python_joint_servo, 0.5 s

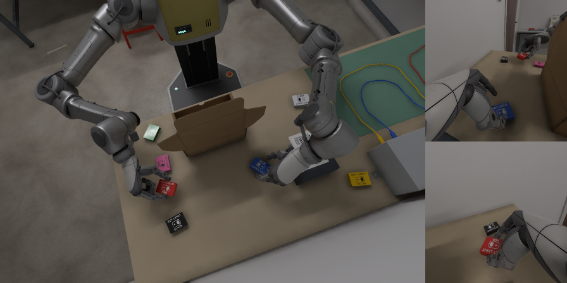R joints 51 65 -45 112 47 -54 104, 741 -237 53, 29 64 -71, 90 -43 -2, 23, tips 14 22 134, 17 76 136, 7 47 73, -11 43 65. L joints 76 37 -44 63 105 -76 0, 757 81 52, -39 -34 -86, -67 74 1, 34, tips 13 -17 134, 16 -85 136, 6 -47 81, -11 -43 72. Torso joints 534. Base. Camera 911 -59 765, -36 1 -93, 25 96 -9
right.servo_j([0.896, 1.138, -0.784, 1.959, 0.812, -0.949, 1.822])
right.gripper.move(0.023)
right.move_thumb(0.014, 0.022, 0.134)
right.move_index(0.017, 0.076, 0.136)
right.move_middle(0.007, 0.047, 0.073)
right.move_ring(-0.011, 0.043, 0.065)
left.servo_j([1.331, 0.649, -0.762, 1.100, 1.832, -1.334, -0.006])
left.gripper.move(0.034)
left.move_thumb(0.013, -0.017, 0.134)
left.move_index(0.016, -0.085, 0.136)
left.move_middle(0.006, -0.047, 0.081)
left.move_ring(-0.011, -0.043, 0.072)
torso.move(0.534)
base.move(0.000, 0.000, 0.000)

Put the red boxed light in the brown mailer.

right.servo_j([0.791, 1.263, -0.705, 2.112, 0.903, -0.824, 1.798])
right.gripper.move(0.008)
right.move_thumb(0.015, 0.034, 0.132)
right.move_index(0.018, 0.063, 0.133)
right.move_middle(0.007, 0.048, 0.068)
right.move_ring(-0.011, 0.045, 0.061)
left.servo_j([1.332, 0.650, -0.762, 1.103, 1.832, -1.335, -0.004])
left.move_thumb(0.013, -0.016, 0.134)
left.move_index(0.016, -0.086, 0.136)
left.move_ring(-0.011, -0.043, 0.071)
